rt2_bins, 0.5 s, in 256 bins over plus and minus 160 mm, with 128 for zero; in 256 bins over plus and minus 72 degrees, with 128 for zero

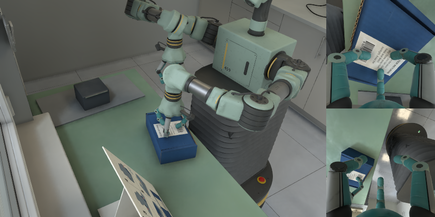R 354 -114 158, 2 7 -100, -93 37 1, 70, tips 0 -43 146, 37 21 147, -37 22 146. L 487 36 66, 3 -1 -100, 78 62 2, 48, tips 0 32 134, 28 -16 134, -28 -16 134. Base. Camera 1032 666 839, -49 -60 -63, -80 61 4

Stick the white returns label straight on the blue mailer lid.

0 128 128 128 128 128 128 128 128 128 128 128 128 128 128 128 128 120 131 134 130 128 72 166 128 128 127 127 129 127 129 128 127 128 128 128
